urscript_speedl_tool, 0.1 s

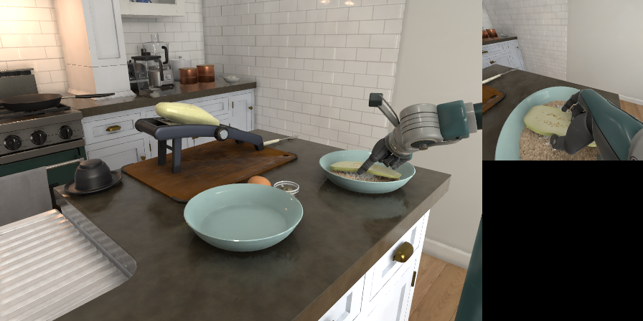R 313 318 807, -44 80 40, 63 -4 77, 33, tips 15 14 124, 15 80 125, 6 45 64, -10 42 57, -22 41 51. Camera 362, -1 35 94, 100 2 0

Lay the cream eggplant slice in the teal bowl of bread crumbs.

speedl(in_tool([-0.022, -0.001, 0.028, 0.00, 0.00, 0.00]), a=5)
rq_move(205)
set_thumb([0.000, 0.000, 0.000])
set_index([0.000, 0.000, 0.000])
set_middle([0.000, 0.000, 0.000])
set_ring([0.000, 0.000, 0.000])
set_little([0.000, 0.000, 0.000])
